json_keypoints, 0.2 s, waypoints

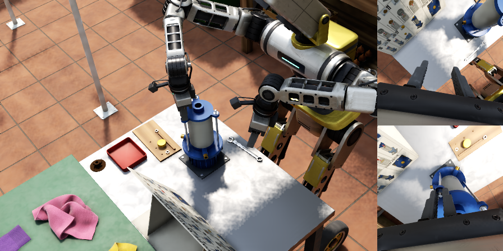R 452 -151 280, 0 0 -100, -42 -91 0, 12. L 389 114 337, 15 -21 -97, -80 -59 0, 50. Base. Camera 1080 853 1438, -38 -59 -71, -78 62 -10
{"right": {"points": [451.5, -150.9, 399.6, 458.7, -136.3, 279.6, 445.4, -165.4, 279.5]}, "left": {"points": [370.1, 139.1, 452.6, 360.5, 93.6, 336.6, 416.7, 135.1, 336.7]}, "base": [0.0, 0.0, 0.000]}

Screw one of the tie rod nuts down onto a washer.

{"right": {"points": [451.0, -151.4, 398.6, 462.6, -142.7, 278.6, 440.5, -160.6, 278.6]}, "left": {"points": [369.9, 139.0, 452.6, 360.4, 93.5, 336.6, 416.5, 135.0, 336.7]}, "base": [0.1, 0.0, 0.000]}
